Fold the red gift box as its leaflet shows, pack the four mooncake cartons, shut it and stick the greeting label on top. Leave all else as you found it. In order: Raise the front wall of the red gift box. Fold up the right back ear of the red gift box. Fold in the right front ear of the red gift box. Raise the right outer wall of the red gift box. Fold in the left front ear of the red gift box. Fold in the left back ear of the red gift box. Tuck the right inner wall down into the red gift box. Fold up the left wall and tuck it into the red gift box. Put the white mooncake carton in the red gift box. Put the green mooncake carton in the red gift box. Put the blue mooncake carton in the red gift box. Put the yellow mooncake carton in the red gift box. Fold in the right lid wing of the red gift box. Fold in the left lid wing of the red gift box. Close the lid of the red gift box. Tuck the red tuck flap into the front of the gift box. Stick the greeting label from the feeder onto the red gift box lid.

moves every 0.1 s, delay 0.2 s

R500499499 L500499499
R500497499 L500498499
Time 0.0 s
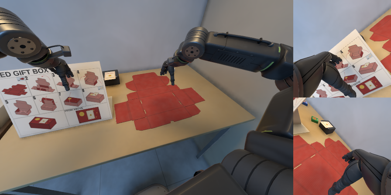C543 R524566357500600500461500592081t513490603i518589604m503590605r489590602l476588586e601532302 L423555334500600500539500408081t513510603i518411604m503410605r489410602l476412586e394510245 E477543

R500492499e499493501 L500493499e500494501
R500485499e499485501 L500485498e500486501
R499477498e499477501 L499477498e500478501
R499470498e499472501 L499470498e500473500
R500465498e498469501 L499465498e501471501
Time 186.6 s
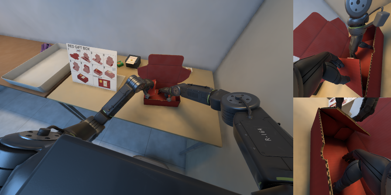C554 R531657364500600502437499578081t513489603i518589604m503590605r490590602l476588586e575574291 L503631361498598520431514429025t514473605i517439605m503432604r490424602l478425592e434615289 E516554

L500509503507523506500i502475500
L501510503508523505500i502484498
L501510503508522505500
Rm502477503 L501511503508522505500t500502500i501497499
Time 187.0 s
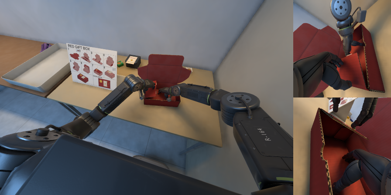C554 R531657364500600502437499578081t513489603i518589604m503589605r490590602l476588586e575574291 L502633362497596528414512450057t513493605i518422605m503425605r490424602l478425592e429612292 E516554

L501511503508522504500i500501500
L499513503508523504500i500504501
L498515503508523503500i500506501
L497516504508523503500i501507502
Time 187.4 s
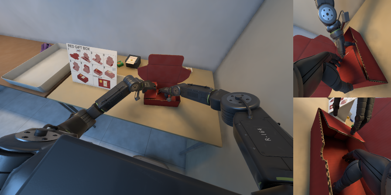C554 R531657364500600502437499578081t513489603i518589604m503590605r490590602l476588586e575574291 L503636363500593537404511475065t513497604i518414604m503424605r490424602l478425592e425609295 E516554

L497516504508522502500i501508501
L497512503506516501500i501508501
Li500507501
Li500506501
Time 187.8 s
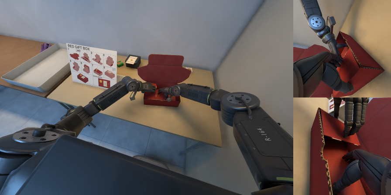C554 R531657364500600502437499578081t513489603i518589604m503590605r490590602l476588586e575574291 L502641364508589545400508501063t513497604i518420605m503424605r490424602l478425591e421605297 E516554

hold
hold
Li500506500
L501503501t500494500m500505500r500505500l499505500
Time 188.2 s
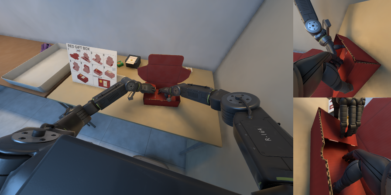C554 R531657364500600502437499578081t513489603i518589604m503590605r490590602l476588586e575574291 L501643364512588547401508509061t513497604i518423605m503424605r490424602l477424591e421605297 E516554

L501506501500500501500i500505500
L500510501i500505500m500505500l500505500
L499514501t500501500i500505500m500505500r500505500l500504500
L498515501t500501500i500506500m500505500r500505500l500506500
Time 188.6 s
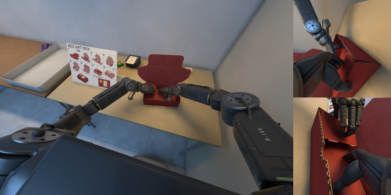C554 R531657364500600502437499578081t513489603i518589604m503590605r490590602l476588586e575574291 L502643364512588547401508509056t513495604i518425605m503428605r490427602l477429592e421605298 E516554

L497513501i500501500m500505500r500505500
L496511501m500505500r500505500l500505500
L496509501t500493500i500504500m500502499l501500500
L496508501t501490500i500505500l500499500
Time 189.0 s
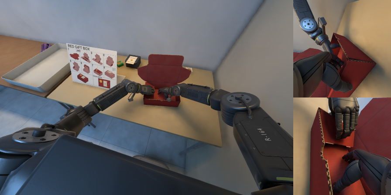C554 R531657364500600502437499578081t513489603i518589604m503590605r490590602l476588586e575574291 L501647364511588547401508509052t512495604i517428605m503433605r490433602l477435592e421605297 E516554

L496507501i500505500
L496506501t500493500i500506500m500504500r500503500l500502500
L496505501t500495500i500507500m500505500r500504500l500503500
L495504501t500496500i500507500r500504500l500504500
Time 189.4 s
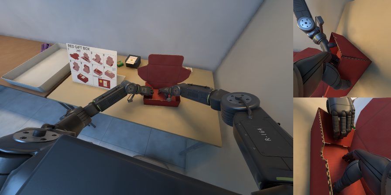C554 R531657364500600502437499578081t513489603i518589604m503590605r490590602l476588586e575574291 L500649365511588547401508509043t513488604i517430605m503434605r490436602l477435592e421606296 E516554

L495504501t500496500i500507500m500505500r500504500l500504500
L494503501t500496499i500507499m500505499r500504500l500504500
L494502501t500496499m501506499l500503500
L494501501t500496499i500506499m501506499r500504500l500503500
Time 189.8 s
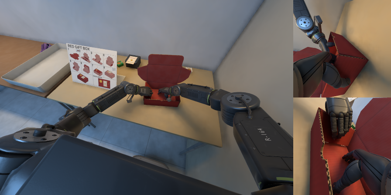C554 R531657364500600502437499578081t513489603i518589604m504590605r490590602l476588586e575574291 L498651365511588547401508509034t513483604i517434605m503437605r490440602l477439592e420606296 E516554

L495501501t500496500i500506500r500502499
L496500501t500495499i500506499m500505499r500503499l500502500
Lt500494499i500506499m500506499l500502500
Rm501476502 Lt500493498i500508499m500507499r500502499l500503500
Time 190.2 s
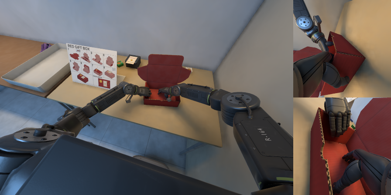C554 R531657364500600502437499578081t513489603i518589604m504590605r490590602l476588586e575574291 L496651365511588547401508509026t513478603i517439605m504441605r490443603l477443592e419606295 E516554

R500500500500500500500 L500500500t500494499i500508499m500508499
Lt501493498i500510498m500509498r500502499l500502500
Lt501492498
Rm500485501 L499500500t501490497i500509498
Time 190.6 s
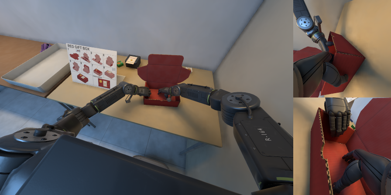C554 R530657364499600502437498578081t513489603i518589604m504589605r490590602l476588586e575574291 L496651364511588547401508509020t513473603i518440605m504441606r490443602l477445592e419605295 E516554

R501502497m500492500 Lt501489497i499510498r500501500
Rm500495501 Lt501488496
R501504497m499501500 Lt501487495m500508497
R503510494495500497500m499505500 L498500500t502484494i500513497m500511497r500502500l500502500
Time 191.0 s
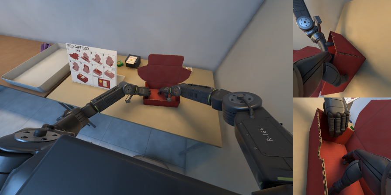C555 R530656364499600503437497578079t513489603i518589604m505574607r490590602l476588586e575573290 L496651364511588547401508509019t513473603i518441605m503442606r489444602l477446592e418605294 E516554

R504517490491499494500m499507500 L496500499t502483494
R504518489491499494500m499509501 L495500499
Rm498509502 L495500500t502481493i500515496m501512496r500503499l501502500
Rm498509503 L495500501500499501500
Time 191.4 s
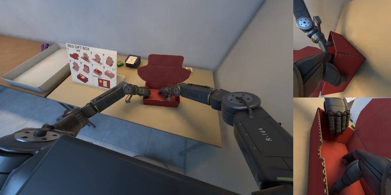C554 R530657364501600501437500578081t513490603i518589604m505577605r490590602l476588586e575574291 L496651364511588547401508509018t513473603i518441605m503442606r489444602l476447592e418605295 E516554

R501516494494500497500m499508503 L495499501500498503500t503480492i499517495m501514495r501504499
R501516495m498509503 L495499501500497505500t503479491
Rm498510504 L495500501500497505500t503478490i499518494l500503499
L496500501500497505500
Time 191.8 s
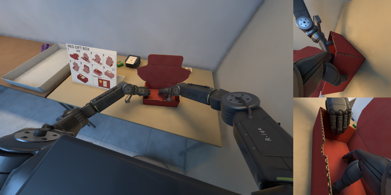C554 R531657363502600499437501577081t513490603i518589604m504583603r490590602l476588586e574574291 L495651365510588547401507509018t513472603i518441606m503442607r489444602l477447592e418605295 E516554

Rm497510504 Lt504476489i500519494m500515494r500504499
L496500502499498503500t504475488i500519494l501501500
Rm496510503
Rm496510502
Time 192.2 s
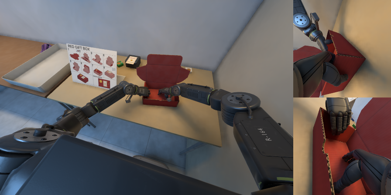C554 R531657363501600500437501577081t513490603i518589604m505586604r490590602l476588586e575574292 L494651365504588547400502506018t513472603i517441605m503442607r490444602l476449592e418605296 E516554

hold
Rm495509501
hold
hold
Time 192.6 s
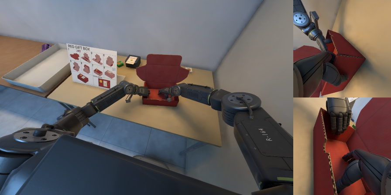C554 R531657363501600500436500577081t513489603i518589604m505588605r490590602l476588586e575574292 L494651365503588547400500505017t513472603i517442605m502443606r489445602l477449592e418605297 E516554

Rm494508501
L498500501t504475487l499500500
hold
Rm493508501
hold
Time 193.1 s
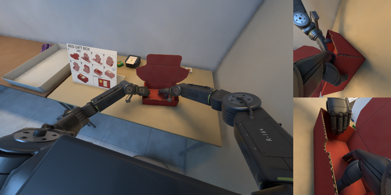C554 R531657363501600500436500577081t513490603i518589604m505589605r490590602l476588586e575574292 L494651365503588547400500505017t513472603i517442605m502443606r489445602l476449592e418605297 E516554

hold
hold
Rm493509501
Lt503474487i500518494m501515495r500502500l501503499
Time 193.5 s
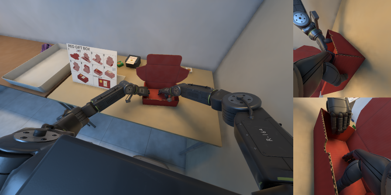C554 R531657363501600500436500577081t513490603i518589604m504588605r490590602l476588586e575574291 L494651365503588547400500505013t513471603i517444605m503445606r490446602l476449592e418605296 E516554

L500499501
hold
Rm493510500 Lt504473486i499516494m502514494r500503499
Rm493510500 L501498501t504474486i499511496m501510496r500503499
